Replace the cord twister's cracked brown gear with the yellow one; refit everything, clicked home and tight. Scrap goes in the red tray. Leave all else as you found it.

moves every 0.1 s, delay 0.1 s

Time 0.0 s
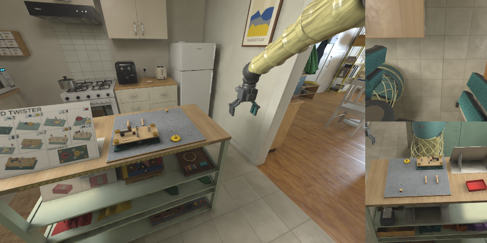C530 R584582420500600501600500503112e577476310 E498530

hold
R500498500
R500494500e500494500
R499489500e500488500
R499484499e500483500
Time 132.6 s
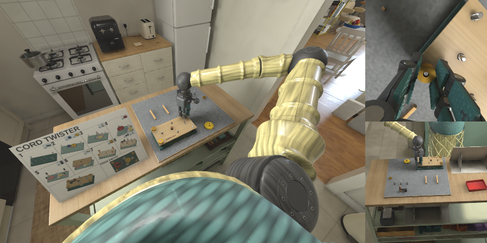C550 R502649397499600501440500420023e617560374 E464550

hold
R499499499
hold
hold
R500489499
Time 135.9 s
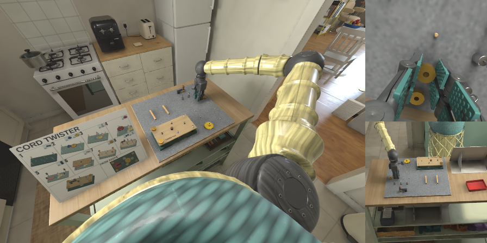C550 R530661449499600500451500587023e617564374 E464550

R499508499
R499506499
hold
hold
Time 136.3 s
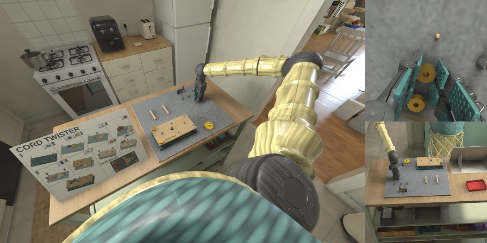C550 R530664449499600500451499587023e616564375 E464550

R500501500500500500516
hold
hold
hold
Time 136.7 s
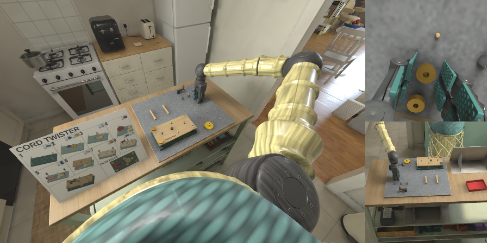C550 R530664449499600500451499587039e616564375 E464550

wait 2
R499489499
R498478497500502500500
R490474489500509500500
R480477478500518499503
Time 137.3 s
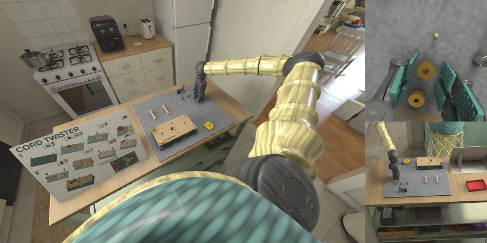C550 R530660449499600500452499588039e617563373 E464550

R471483469500527499500e498497501
R465489463500533500500e495498503
R463492460499535500500e492495505
R463491460499535500500e489493507
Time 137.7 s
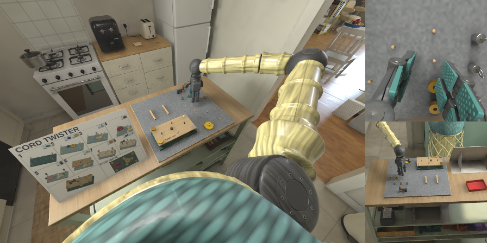C550 R518652436499600501488499599042e616561373 E464550

R463492460499536500500e487492508
R464493461500536500500e484491509
R465493461500535500500e482491510
R464492461499535500500
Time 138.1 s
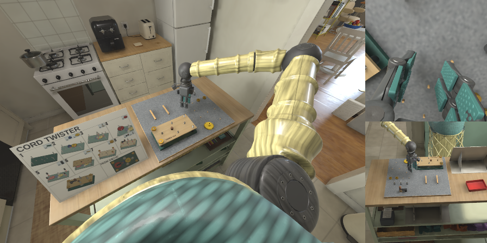C550 R502649420499600501541499591042e611558378 E464550

R463492460499536501500
R463492460499536501500
R464493460499536500500e469489513
R464494461500536500500e467490513
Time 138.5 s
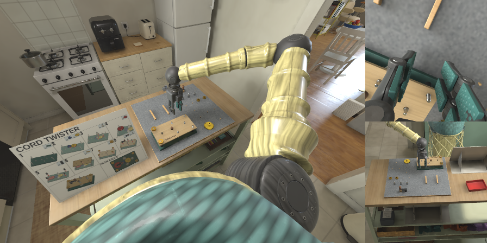C550 R486646402499600501582501557042e600552383 E464550

R463496460500536500500e464489513
R463495460499535501500e462488512
R463495461499535501500e460487511
R465496462500534501500e458488510
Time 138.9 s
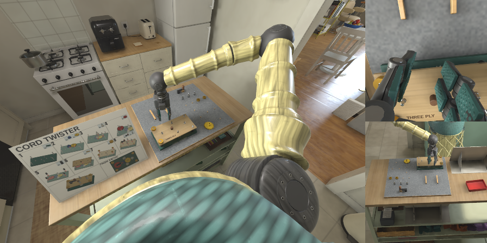C550 R470643385499600501600501506042e585547389 E464550

R471497468500529500500e464491508
R479498477499521500500
R489499488499511501500
hold
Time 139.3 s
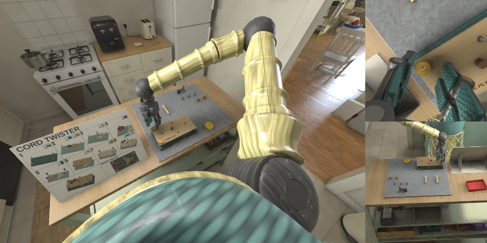C550 R458642371500600501593500463042e569542393 E464550

hold
R500500500500500500500
R499500500
R499501500
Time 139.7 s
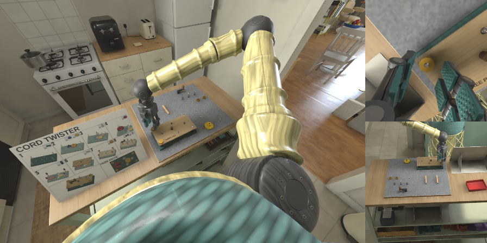C550 R456642370499600500592501461042e567542393 E464550

R500510500
R501519500
R501520500
R500515500e499510503
